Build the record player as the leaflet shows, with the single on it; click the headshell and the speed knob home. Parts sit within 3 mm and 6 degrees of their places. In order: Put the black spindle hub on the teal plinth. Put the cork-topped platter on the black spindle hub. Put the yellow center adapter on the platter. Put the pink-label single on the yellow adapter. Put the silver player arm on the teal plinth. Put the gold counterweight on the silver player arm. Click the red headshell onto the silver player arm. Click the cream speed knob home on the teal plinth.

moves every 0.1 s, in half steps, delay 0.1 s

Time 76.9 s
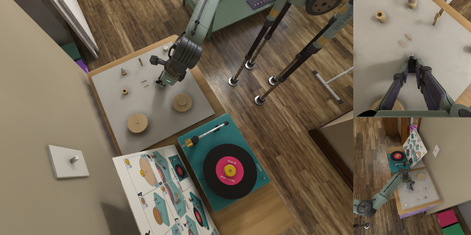C573 R481663339462591513533500594018e544609412

hold
hold
hold
R500488500e503486499
R504476497
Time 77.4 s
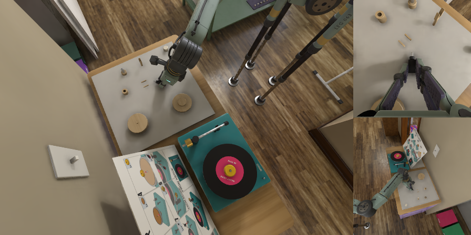C573 R481663339462591513533500594017e544609412

R524468490500498500500
R546470477501494498500
R567472468501484498500
R578474464500474496500e506480510
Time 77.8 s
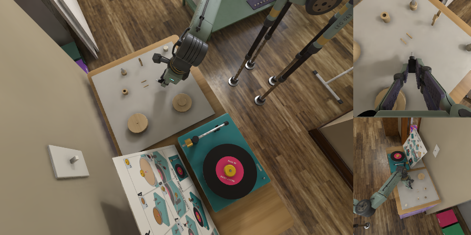C573 R485657336462591513532500595017e545606412

R579482467501468494500e506484514
R574484467501464494500e505486512
R573488469500464496500
R572486468500464496500
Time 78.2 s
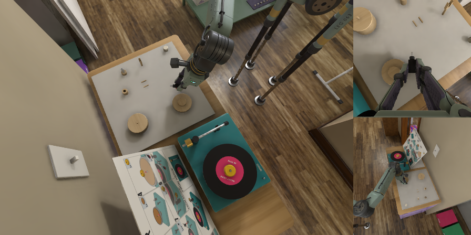C573 R501653329462592505510499599017e546602414

R573486469499464497500
R572486468499464497500e502496505
R573488469498462499500e502496505
R573486469498462499500e502494501
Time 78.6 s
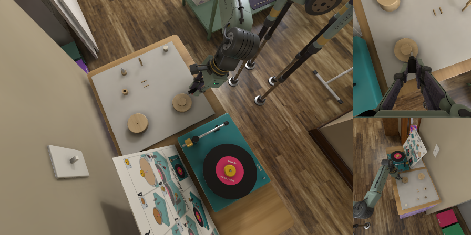C573 R518650322464593494481499598017e546601416

R577486466498464499500e501494494
R580484461500468500500e501492485
R581482450499478502500e503488461
R580480439500488500500e504484437
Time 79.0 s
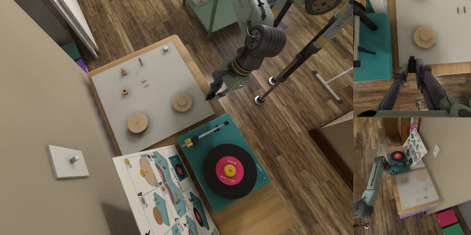C573 R532647316466593485460500592017e546600414

R572480429e506482424
R557482426e511482420
R538486437
R525490450
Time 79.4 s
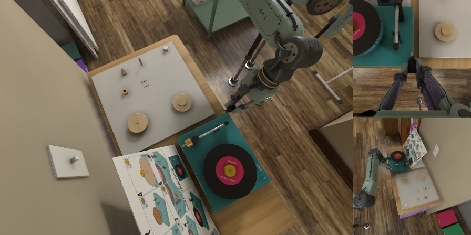C573 R547643300466593484456500590017e549596396

R512494473
hold
R500500500
hold
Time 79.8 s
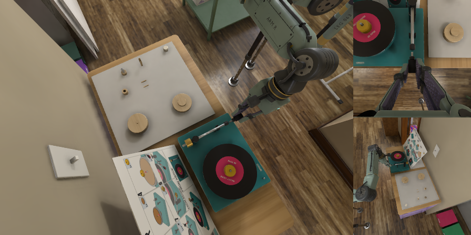C573 R550642295466593484456500590017e549595392

hold
R496500498
R492498498
R490500497
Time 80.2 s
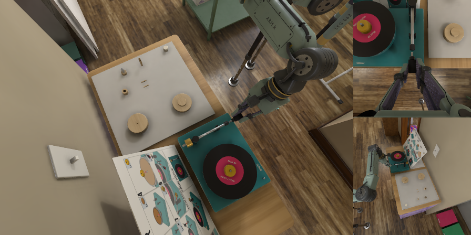C573 R549642295467593483456500590017e549596392

R491500495
R491500495
R491500495
R488500496
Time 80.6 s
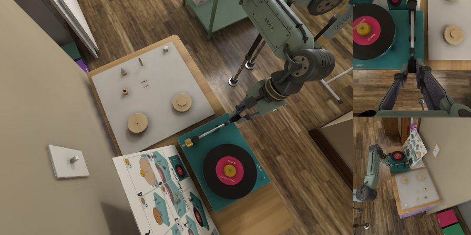C573 R547642294467593483456500590017e549596392

R489500494
R491500495
R491500495
hold
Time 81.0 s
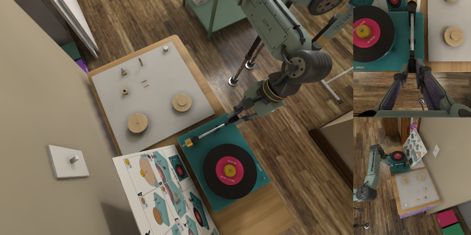C573 R546642293467593484456500590017e549596391

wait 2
R496502500
R499502502
R504502502
R505500503
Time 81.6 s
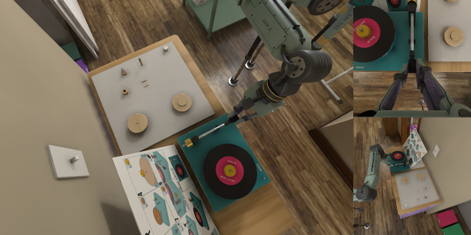C573 R546642293467593484456500590017e549597391

hold
hold
R502502501
R498504499500500500526
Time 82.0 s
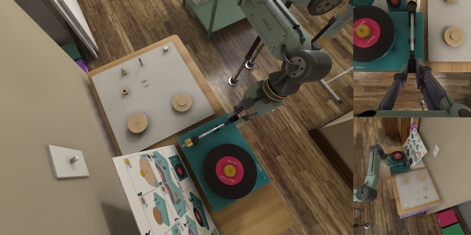C573 R546642293466593483456500590017e549597392

R498504499e502494501
hold
hold
hold
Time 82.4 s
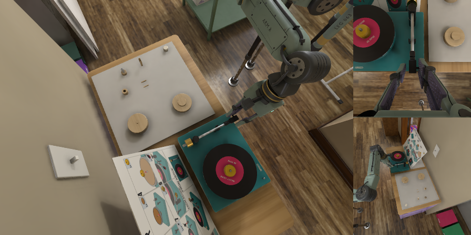C573 R546642293466593483456500590034e549596392

hold
R500498500
R505484503
R507472508
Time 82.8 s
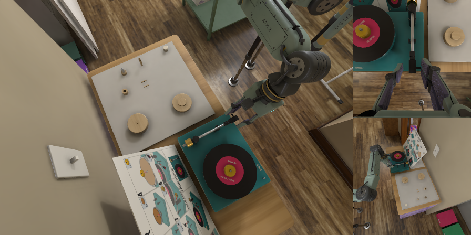C573 R546641293466593483455500590043e549596392

R490468531
R466472555
R445480577500502500500e492496579
R438492587e494502592
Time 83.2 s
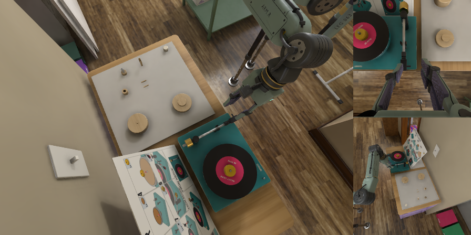C573 R542636301466593483456500590043e549594397

R435506592501506503500e495510595
R435518592501508503500e498518589
R433524591500512504500e503516588
R434526594500514504500e508518588
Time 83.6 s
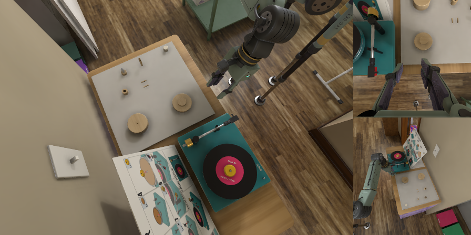C573 R529638320464592484459500591043e548596416

R434526594499514506500e510522583
R434526594499514506500e515522583
R432526593499512506500e519520578
R433524591499512506500e521520572
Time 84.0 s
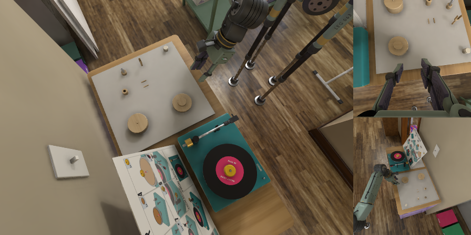C573 R516643339459590487469500595043e550601434

R431524592499514506500e522522569
R431524592499514506500e524524565
R433526591499514506500e524528561
R431524592499512506500e526524557
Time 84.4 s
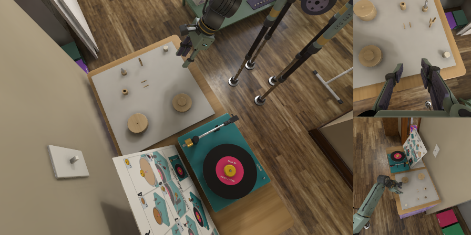C573 R501648359454588490477499597043e555605449

R431524590497510505500e526522550
R434522585497510505500
R443520574
R456514558
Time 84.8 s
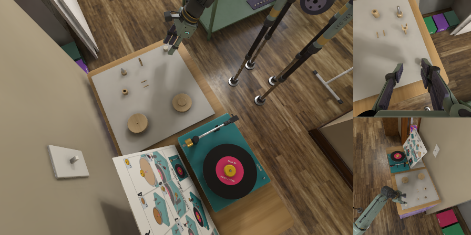C573 R488653377450586492485501599043e560611460

R476508532
R491504513502502501500
hold
hold
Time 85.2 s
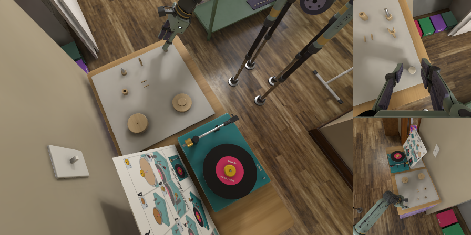C573 R483655383450586493486500599043e562614463

R500520500500500500495
R500538500
R500542500e502516505
R500530500
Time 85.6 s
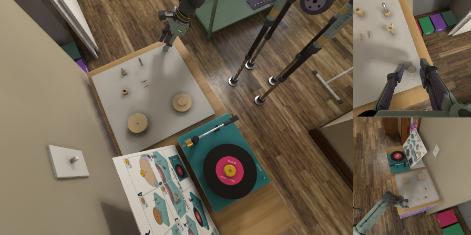C573 R483661383450586493486500599038e562616464

R502516501
hold
hold
R500500500500500500462
hold
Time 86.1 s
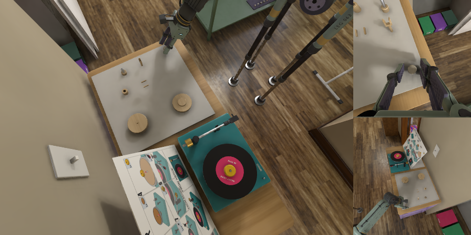C573 R483663383450586493486500599038e562617464

hold
hold
hold
hold
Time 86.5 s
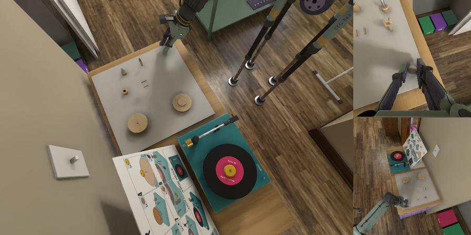C573 R483663383450586493486500599022e562617464

hold
hold
hold
hold
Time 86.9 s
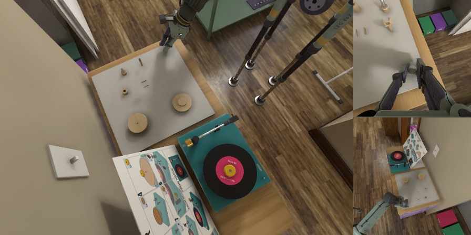C573 R483663383450586493486500599021e562617464

R500488500
R503476495
R517466477
R533460454
R546452434e485462469
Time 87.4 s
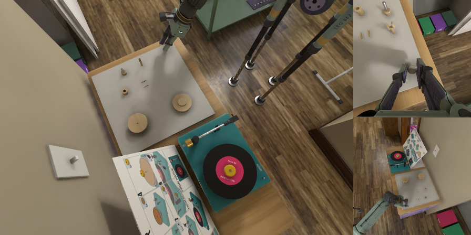C573 R484658381450586493486500599021e561615463

R554448424e480458457
R557448419501496498500e478462452
R559450416501490498500e479464450
R558454417502482496500e482466452
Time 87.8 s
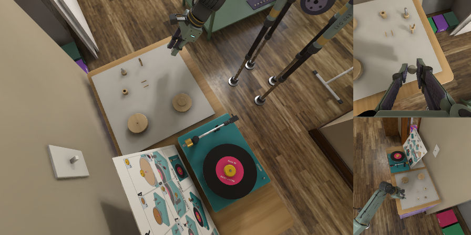C573 R496647364450586492484500599021e557605452

R559458418503472495500
R557464419502466492500
R554470420502464492500
R554474420501462494500e483492455
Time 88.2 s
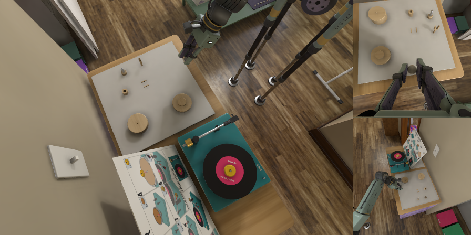C573 R507639350454588486468499595021e554602445

R555478418502460496500e485492456
R555480418500460496500e483498450
R552486419499462497500e483502450
R552490419498462499500e484504449
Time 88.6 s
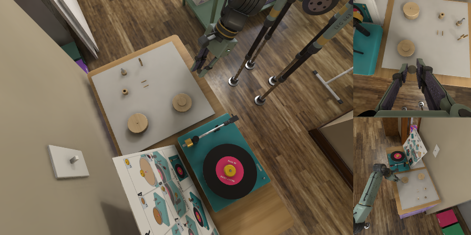C573 R518635333463590476443499582021e550601435

R556492416498462499500e485506447
R557496415496462498500e486508445
R554498415496462500500e487510443
R554500415495462502500e488514442
